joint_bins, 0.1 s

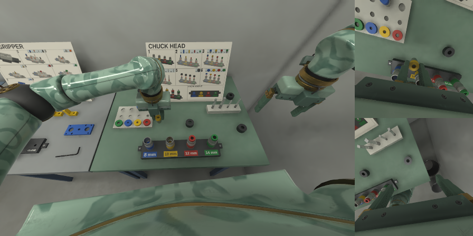R joints 112 88 -101 131 -125 115 -158, 322 -377 216, 0 -1 -100, -28 -96 1, 110. L joints 80 20 -83 107 116 -118 121, 399 37 138, 0 0 -100, -6 -100 0, 25. Torso joints 379. Base. Camera 122 -9 543, 54 -7 -84, -12 -99 0

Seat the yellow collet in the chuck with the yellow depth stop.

128 128 128 128 128 128 128 255 131 123 124 138 130 129 143 40 128 128 128 128
